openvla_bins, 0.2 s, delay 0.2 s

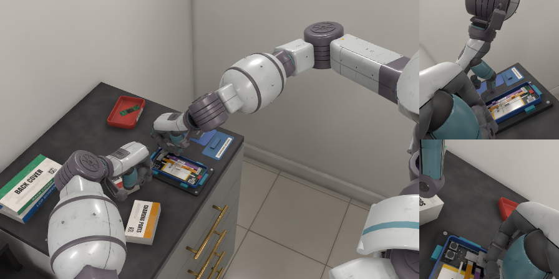R -122 30 1307, -6 65 76, -80 -48 35, 0, tips 24 49 133, 28 66 135, 9 56 79. L -172 100 1174, 21 50 84, -43 82 -38, 0, tips 30 -55 100, 26 -59 153, 8 -54 93. Base. Camera 1911, 0 -68 -73

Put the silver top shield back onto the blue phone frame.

127 132 130 128 128 128 0 128 128 128 128 128 128 128 128 128 128 128 128 128 128 128 0 128 128 128 128 128 128 128 128 128 128 128 128
